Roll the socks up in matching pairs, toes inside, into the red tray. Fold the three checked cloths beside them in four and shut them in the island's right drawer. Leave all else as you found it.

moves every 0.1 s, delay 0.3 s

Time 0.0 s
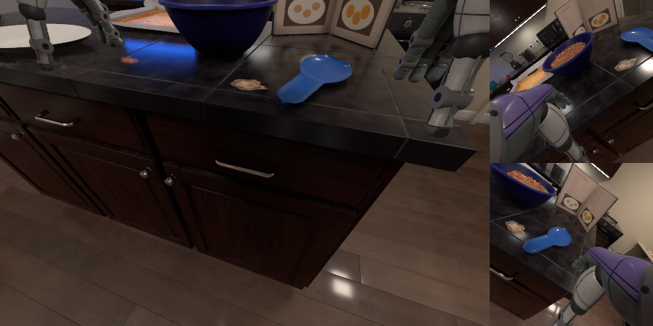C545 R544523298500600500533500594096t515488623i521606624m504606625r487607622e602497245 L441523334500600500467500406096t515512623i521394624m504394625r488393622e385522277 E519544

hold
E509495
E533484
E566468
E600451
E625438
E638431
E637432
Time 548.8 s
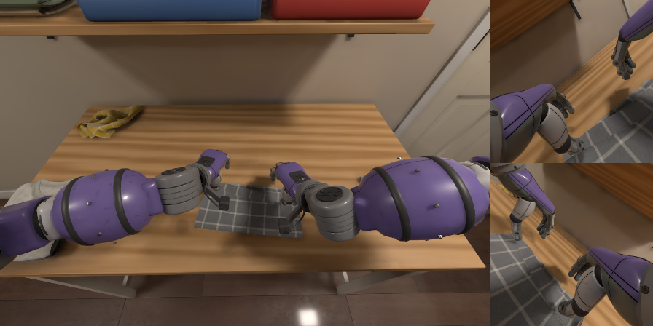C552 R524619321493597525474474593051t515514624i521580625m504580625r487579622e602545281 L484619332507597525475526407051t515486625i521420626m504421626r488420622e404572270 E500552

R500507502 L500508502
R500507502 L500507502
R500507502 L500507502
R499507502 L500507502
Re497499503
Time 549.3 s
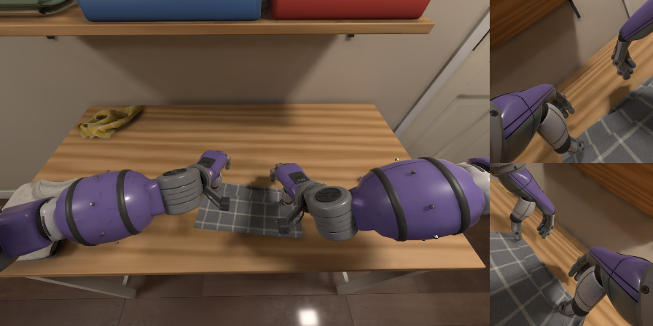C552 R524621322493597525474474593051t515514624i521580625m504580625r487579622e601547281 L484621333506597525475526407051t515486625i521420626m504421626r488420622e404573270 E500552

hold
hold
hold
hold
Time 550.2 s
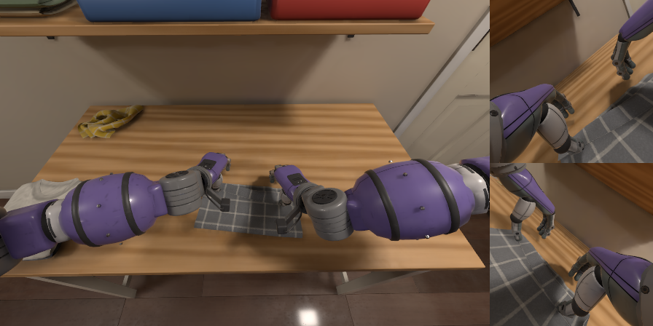C552 R524623324493597525474474593051t515514624i521580625m504580625r487579622e600547282 L484623334507597525475526407051t515486625i521420626m504421626r488420622e405573270 E500552

R500500510 L500500507
R501500510 L501500507
R501500510 L501500507
R501500510 L501500507
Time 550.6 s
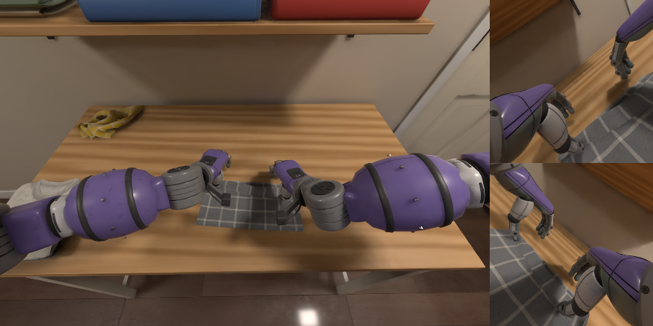C552 R524623328494597525474474593051t515514624i521580625m504580625r487579622e599547283 L484623337506597525475526407051t515486625i521420626m504421626r488420622e406573271 E500552

R500500510 L500500507
R500500510e496496504 L500500507
R501500510 L500500507
R501500510t499501500 L501500507
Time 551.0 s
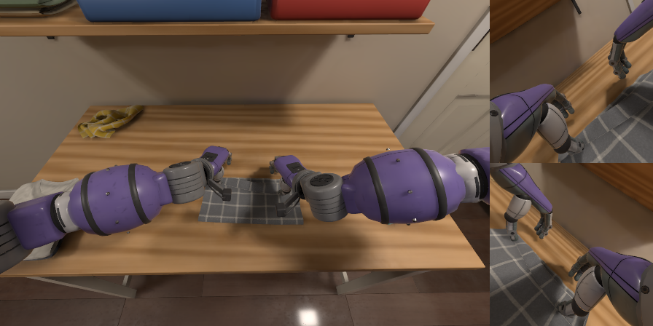C552 R525623332493597525474474593051t515514624i521580625m504580625r487579622e599546284 L485623340507597525475526407051t515486625i521420626m504421626r488420622e407573273 E500552

R501500510 L501500506
R500500510 L501500506t500499500e502497506
R500500510 L500500507
R500500510 L500500507
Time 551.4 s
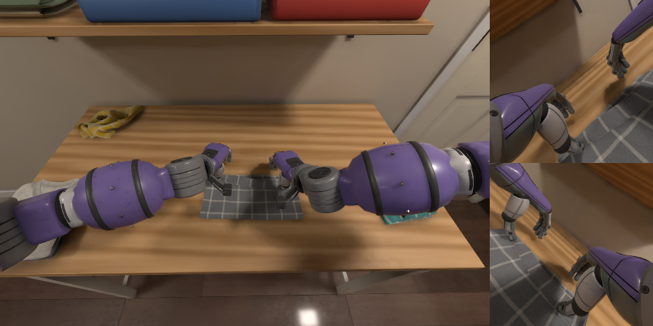C552 R525623336494597525474474593051t515514624i521580625m504580625r487579622e598545285 L485624343506597525475526407051t515486625i521420626m504421626r488420622e408573274 E500552

R500499510t501500500 L500499507
R500497508 L501497506
R501494505 L500494504
R501493503 L500492503
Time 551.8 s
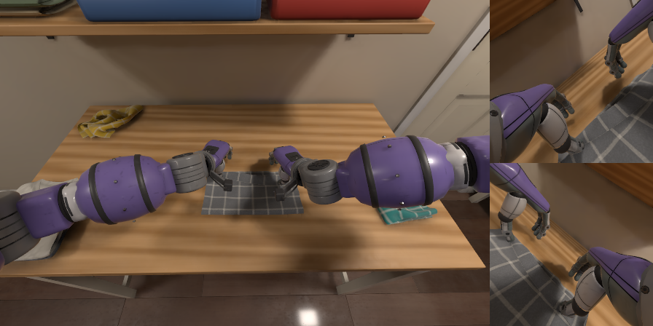C552 R525623341493597525474474593050t514515624i521580625m504580625r487579622e597545286 L485623346507597525475526407050t515486624i521420626m504421626r488420622e409571276 E500552

R500493503e500492502 L500492503
R500493504 L500493503
R500492504 L500493503
R500492503 L500492503
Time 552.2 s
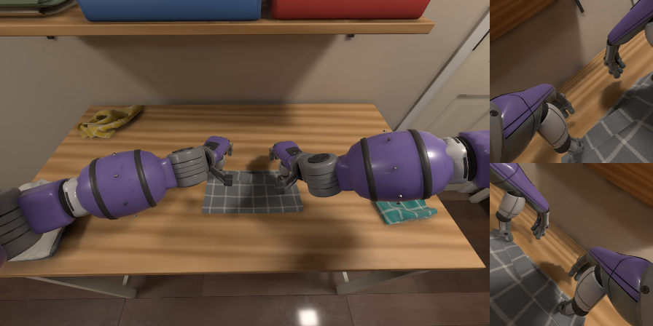C552 R525621343493597525474474593050t515515625i521580625m504580625r487579622e597542287 L485621348507596525475526407050t515485625i521420626m504421626r488420622e409570277 E500552

R500493503 L500492502
R500496502
hold
L500500501
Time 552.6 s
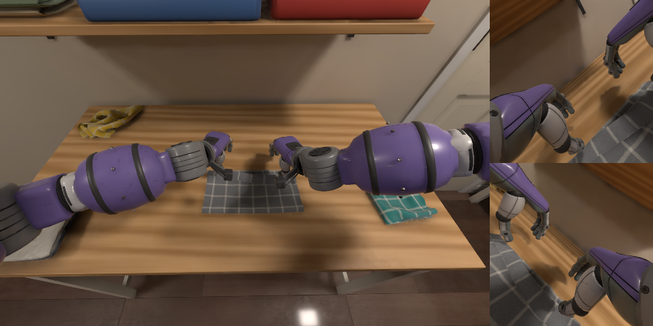C552 R525617344493597525474474593050t515515625i521580625m504580625r487579622e597540287 L485617349506597525475526407050t515485625i521420626m504421626r488420622e409569278 E500552

hold
R500500499t500503500i500497500m500497500r500497500 L500500500t500497500i500503500m500503500r500503500
R499501496497501500500t500508500i500492500m500491500r500491500 L499501496497499500500t500492500i500509500m500509500r500508500
R499502493495502499500t500512500i500488500m500488500r500487500 L499501492495499501500t500488500i500512500m500513500r500512500
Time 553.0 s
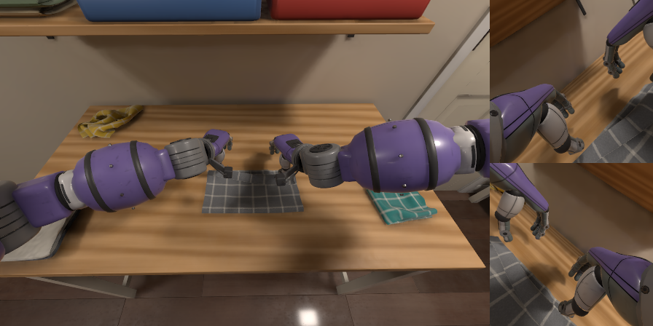C552 R525617345493597525474474593050t515515625i521580625m504580625r487579622e597540287 L485617349506597525475526407050t515485625i521420626m504421626r488420622e409569278 E500552

R498501491494502498500t500511500i500488500m500487500r500487499 L499501491494498502500t500489500i500513500m500513500r500512500
R499501491494502498500t500511500i500489500m500492500r500494499 L499502491494498502500t500489500i500507500m500506500r500511500
R499501491494502499500t500504500i500495500m500494500r500495500 L499502491494498501500t500496500i500506500m500506500r500505500
R498502491494501499500t500504500i500496500 L499502491494498501500t500496500r500503500
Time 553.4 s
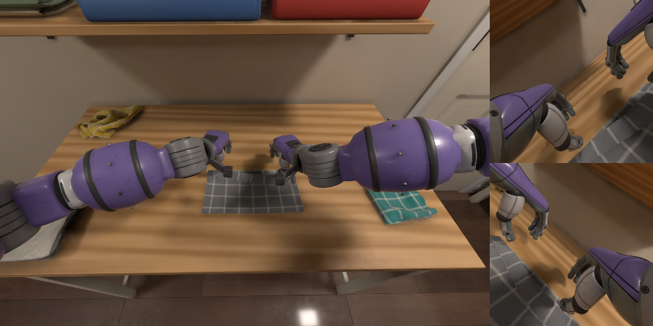C552 R525617342495598521476479595031t515524625i521570625m504569626r487568622e596539288 L485617347505598521476522405030t515476625i521431626m504432626r488430622e409568278 E500552

R498501491494501498500t500503499m500498499 L498501491494498502500t500497499i500504499m500503499
R499501491495502498500t500509498i500494499m500497499e495493504 L499501491495499502500t501492497i500506498m500503498
R500502491496501499500t499501500i500499500m500499500 L499503492495499501500t500499500i500500499m501500500
R500504491496500499500i500501500 L499504493496500501500i500498501m500499501
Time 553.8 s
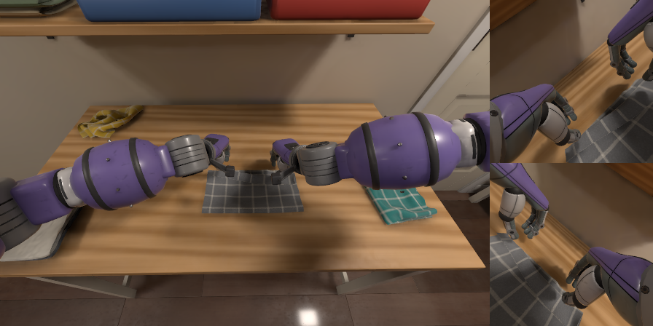C552 R524618338497599512477487597015t515531625i521562625m504562626r487562622e595537289 L484618343503599513479513403015t515469625i521439626m504439626r488438622e409568279 E500552

R501505491 L499505493496500501500i500497501
R500504491497500500500 L500504493497500501500
R501504491497500500500t500499500 L500504493497500500500
R501503492497500499500 L500503493497500500500
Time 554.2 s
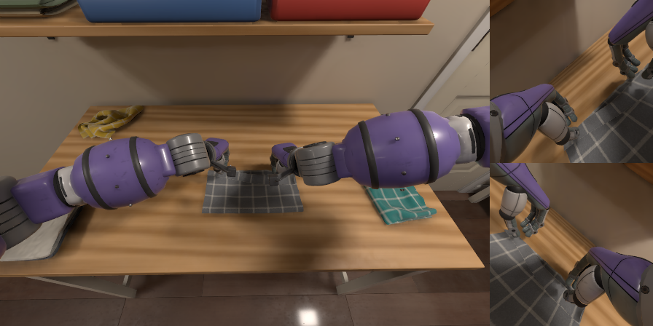C552 R524620334499600506478494597011t515534624i521560625m504560625r487561622e594536289 L483620339501600506479506402012t515467624i521439625m504439625r488438622e409568279 E500552

R501502495 L499502496
R500501498 Le499497502
hold
hold
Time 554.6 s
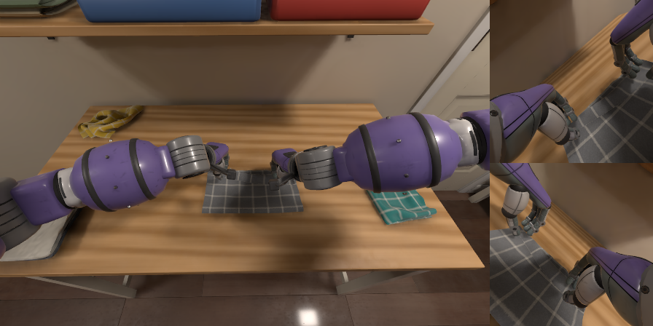C552 R524621331500600503479497598013t515533624i521560625m504560625r487561622e594536289 L483621336501600502480502402013t515467624i521439625m504439626r488438622e409568279 E500552

R500502500501500500500 L500503500
R500506500502500501500 L500506500501500500500
R500509500502500501500 L500509499502500500500
R500508500502500501500 L500508499
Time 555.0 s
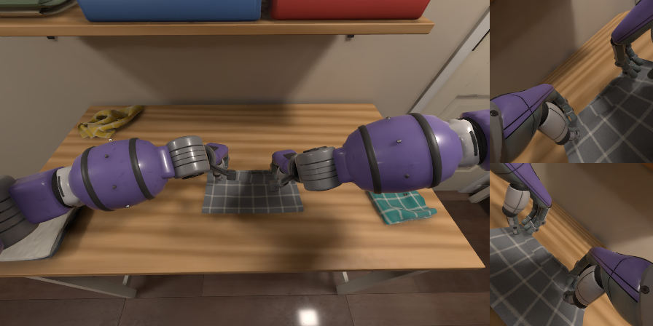C552 R524621330500600503478497598013t515533624i521560625m504560625r487561622e595537289 L483621336501600502480502402013t515467624i521439625m504439626r488438622e409567279 E500552

R500508500502500500500e498505501 L500508500502500499500
R500508500502500500500e498505501 L500508500502500499500
Re499504500
L500502500501500500500
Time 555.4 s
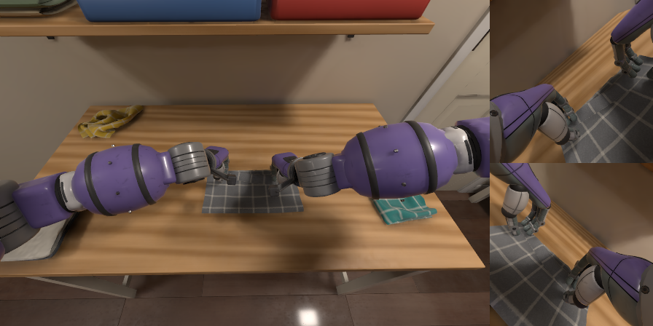C552 R524624330499600505479494598013t515533624i521560625m504560625r487561622e594540289 L483624336501600504480504402013t515467624i521439625m504439626r488438622e409569278 E500552

Rt501500500
hold
Rt501497500i500503500m500503500r500503500 Lt500503500i500498500m500497500r500498500
R500501501t501490500i500509500m500509500r500508500 L500501502499500500500t500510500i500491500m501490500r500492500
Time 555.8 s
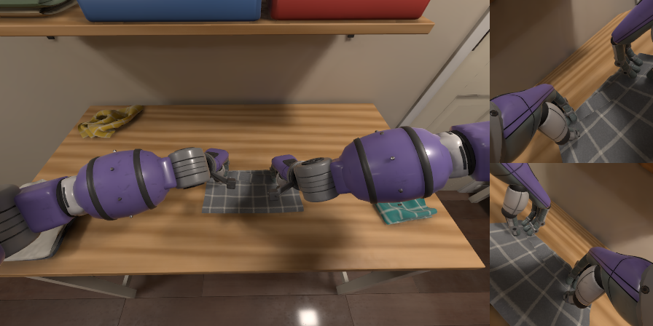C552 R524626331499600507478493597013t514533624i521560625m504560625r487561622e594541289 L483626336501600506480506402013t515467624i521439625m504439625r488438622e409570277 E500552

R499501503499500500500t501482500i500514500m500514500r501510500 L500501503t500517500i500484500m501483500r500490500
R499501504t501475499i500516500m500515500r500515500 L501501504499500501500t500525499i499477499m501479499r500484500
R499501504499500500500t501471498i500517500m500518500r500513500 L501501504499500501500t500528498i499479499m500481499r500484500
R500501503t501469497i500517500m500519500r500518500 L501501503499500500500t500524498i500491500m499491500r500488500
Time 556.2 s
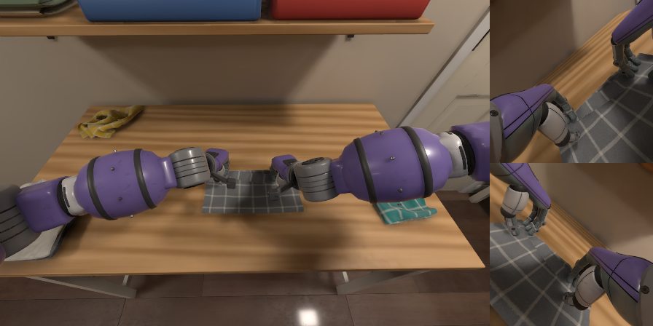C552 R524626331499600506478494597028t515526624i521569625m504569625r487569622e594541289 L483626337501600505480506402029t515474624i521430625m504430625r488431622e409570277 E500552

R499501503499500500500t500474497i500513500m500514500r500516500 L501501503499500500500t501516498i501499501m499498501
R499501503499500499500t500483497 L501501503t500507499i501503501m500502501
R499500504t499498500m500502500 L501500504t500501500i500502500
R500500504499500500500t499512503 L500500504500500500500t500492502m500501500
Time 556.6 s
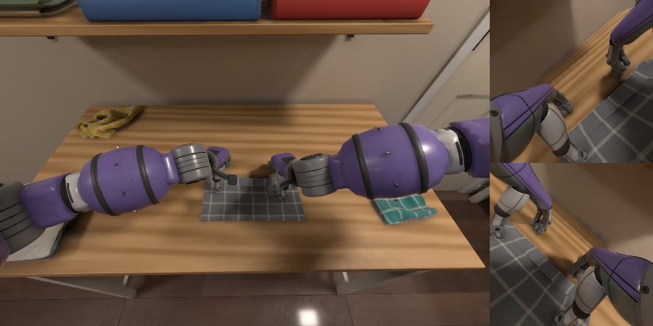C552 R524626332499600505478495598086t517490622i521591625m504591625r487590622e593540289 L484626338501600504480504402075t516503622i521413625m504413625r488415622e411569278 E500552

R499499504t499514504 L500500504499500500500t500489502
R499499504t499511502 L500500503t499489501
R499500504t500507501 L501500503t500490500
R499501504t500505501 L501500504t500493500
